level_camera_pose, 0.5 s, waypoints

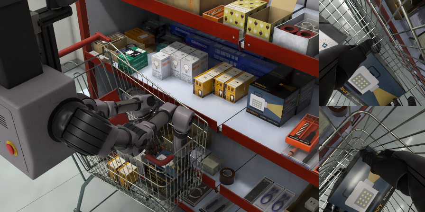R 17 1192 1350, -56 71 42, 48 70 -53, 42, tips 68 88 87, 30 138 103, 5 152 104, -20 140 103, -43 118 90. L -7 1191 1395, 69 38 -62, 26 -92 -27, 28, tips 56 -104 74, 30 -140 101, 5 -153 102, -20 -145 97, -44 -119 89. Base. Camera 1417, -2 57 82, 100 3 0
R504798587444571542548570447042t500500500i500500500m500500500r500500500l500500500 L498798599569538438526408473028t500500500i500500500m500500500r500500500l500500500 B500500500

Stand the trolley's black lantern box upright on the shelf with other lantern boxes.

R505799587443570543548571448039i500499502m500495505r500499501l500499501 L498800598569538438526408472028i500497496l499498497
